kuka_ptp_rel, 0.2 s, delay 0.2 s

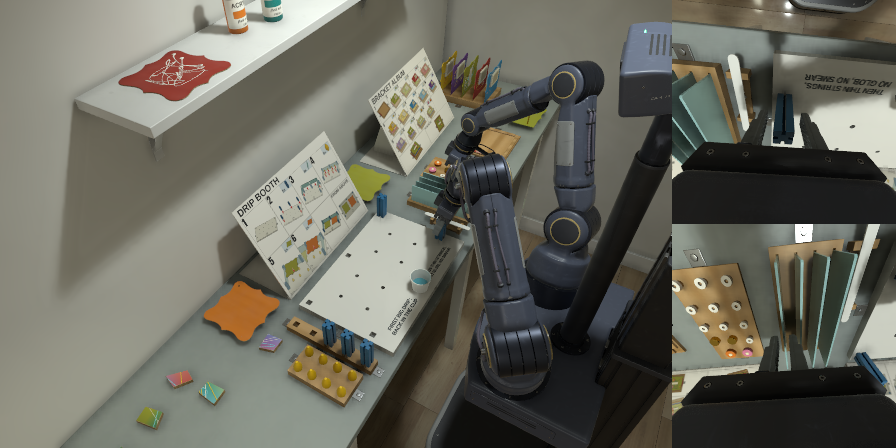R joints 7 17 -18 107 -11 35 -18, 451 -382 82, 26 0 -97, 0 100 0, 14. L joints -55 59 0 84 -31 50 76, 393 -190 51, 25 0 -97, 0 100 0, 46. Torso joints 470. Base. Camera 12 834 1097, 43 -58 -69, -83 -55 -6

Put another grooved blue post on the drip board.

L: PTP_REL {A1 0.27, A2 -3.80, A3 0.64, A4 -0.25, A5 1.06, A6 3.70, A7 -2.10}
